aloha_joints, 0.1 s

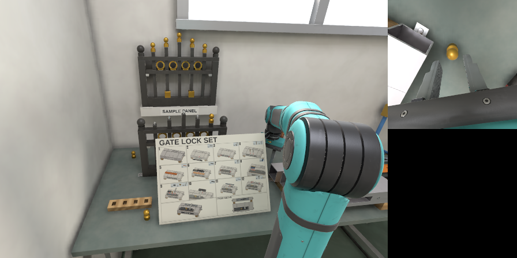R joints 44 -4 113 0 71 21, 455 -374 73, 0 0 -100, 91 43 0, 34. Base. Camera -70 323 615, 78 -44 -44, -47 -88 3
[0.760, -0.063, 1.969, 0.003, 1.231, 0.371, 0.31, 0.000, 0.000, 0.000]

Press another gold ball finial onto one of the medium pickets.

[0.760, -0.055, 1.994, 0.003, 1.198, 0.372, 0.31, 0.000, 0.000, 0.000]
